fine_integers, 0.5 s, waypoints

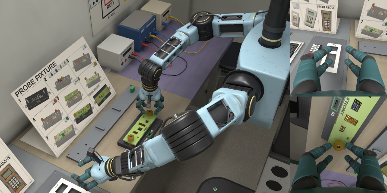R 433 71 68, 6 -12 -99, 90 43 0, 32, tips 19 -24 131, 19 24 131, -19 23 131, -19 -24 131. L 459 491 111, 80 15 -58, 18 -98 0, 32, tips 19 24 131, 19 -24 131, -19 -24 131, -19 24 131. Base. Camera -65 999 1080, 36 -65 -67, -87 -49 0
43266,7072,6808,16115,25549,-1070,3235,1882,-2436,13060,1857,2420,13106,-1857,2350,13088,-1857,-2360,13102,45860,49104,11113,-27061,-2383,-14035,3223,1883,2425,13129,1857,-2418,13100,-1857,-2412,13102,-1857,2406,13097,0,0,0

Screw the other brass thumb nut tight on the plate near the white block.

44211,8802,6862,-2242,29958,183,3215,1886,-2418,13057,1857,2486,13036,-1857,2313,13015,-1857,-2312,13013,45860,49094,11116,-27061,-2383,-14034,3240,1872,2464,13140,1857,-2462,13099,-1857,-2343,13093,-1857,2373,13088,-17,-32,-3
